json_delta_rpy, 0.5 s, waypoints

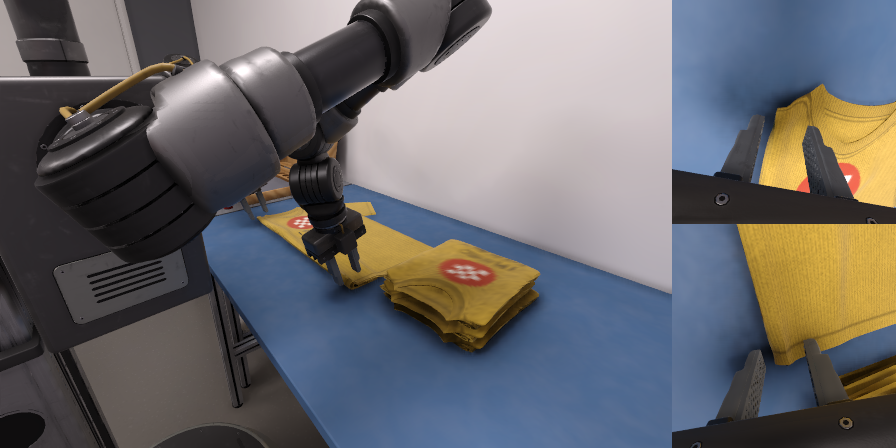R 395 -147 36, 29 -2 -96, 96 -5 29, 36. L 421 289 36, 29 -1 -96, 96 -5 29, 36. Base. Camera 32 -565 382, 58 71 -40, 77 -64 -2

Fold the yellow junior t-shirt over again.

{"right": {"position": {"x": 3.8, "y": 0.1, "z": 23.6}, "rotation": {"roll": 0.4, "pitch": 7.7, "yaw": -0.2}, "grip": 0.44}, "left": {"position": {"x": 3.4, "y": -0.4, "z": 24.4}, "rotation": {"roll": 0.3, "pitch": 7.6, "yaw": 0.0}, "grip": 0.44}}
